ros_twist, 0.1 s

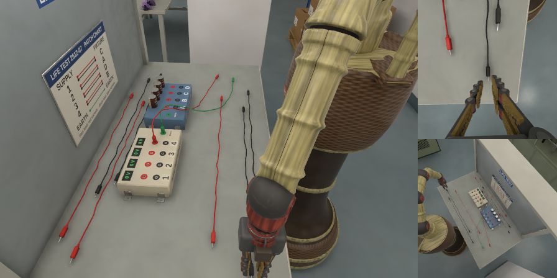R 342 611 61, 0 8 -100, -100 -2 0, 22. Base. Camera 435 872 730, 5 -73 -68, -100 -7 0

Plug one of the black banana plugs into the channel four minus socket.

twist: {linear: {x: -0.005, y: -0.081, z: -0.048}, angular: {x: -0.01, y: 0.01, z: -0.09}}
gripper: {position: 0.022}
cmd_vel: {linear: {x: 0.000, y: 0.000}, angular: {z: 0.00}}
